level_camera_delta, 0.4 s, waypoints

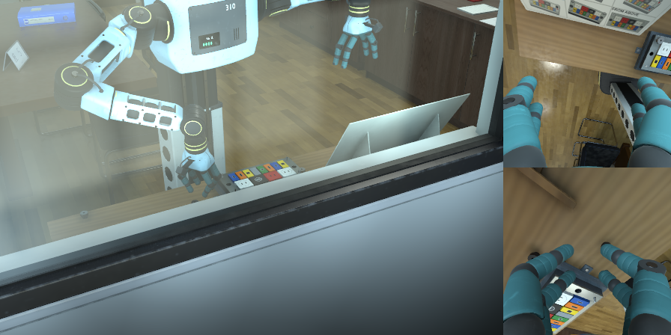R -166 871 1382, 1 99 13, -89 -5 46, 30, tips 19 -23 131, 19 23 131, -19 23 131, -19 -23 131. L 303 628 1722, 0 100 0, -81 0 -59, 112, tips 19 66 131, 19 -66 131, -19 -66 131, -19 66 131. Base. Camera 966, -1 51 86, 100 3 0

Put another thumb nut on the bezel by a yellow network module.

R381510446508440495500t500499500i500500500m500500500r500500500 L500500500500500500500 B500500500
